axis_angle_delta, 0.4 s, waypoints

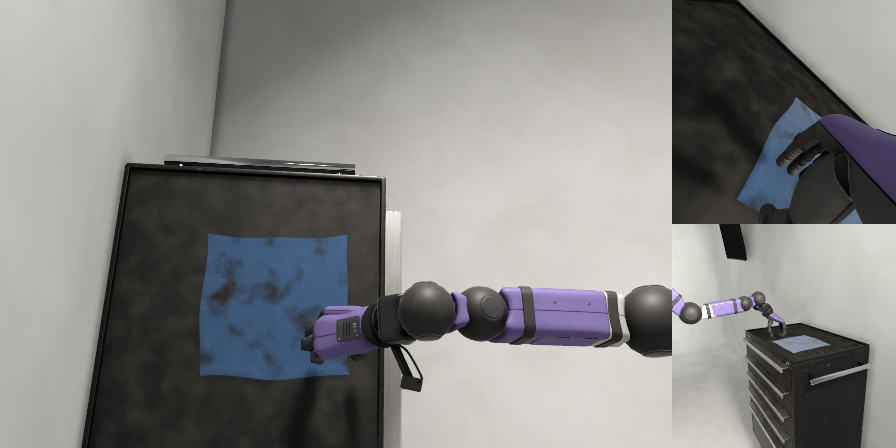R 679 42 1005, -4 0 -100, 100 5 -4, 42, tips 15 19 122, 21 76 123, 4 76 123, -12 76 120, -28 78 107. Camera 737 280 2152, -4 -37 -93, -100 -3 6

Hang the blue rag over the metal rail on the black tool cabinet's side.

position: 0.1 0.1 -3.1; rotation: 0.00 0.00 -1.00 0.5; gripper: 4.2; thumb: 0.0 0.0 0.0; index: 0.0 0.0 0.0; middle: 0.0 0.0 0.0; ring: 0.0 0.0 0.0; little: 0.0 0.0 0.0
